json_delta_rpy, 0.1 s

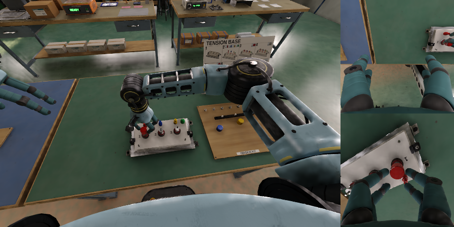R 407 65 96, 0 0 -100, 45 89 0, 32, tips 19 -24 131, 19 24 131, -19 23 131, -19 -24 131. L 378 362 310, 0 0 -100, 0 -100 0, 112, tips 19 66 131, 19 -66 131, -19 -66 131, -19 66 131. Base. Camera 125 -7 571, 57 -8 -82, -13 -99 0

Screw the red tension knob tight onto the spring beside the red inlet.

{"right": {"grip": 0.22, "thumb": {"thumb_x": 0.0, "thumb_y": 2.0, "thumb_z": 0.0}, "index": {"index_x": 0.0, "index_y": -2.6, "index_z": 0.0}, "middle": {"middle_x": 0.0, "middle_y": -2.1, "middle_z": 0.0}, "ring": {"ring_x": 0.0, "ring_y": 2.7, "ring_z": 0.0}}}
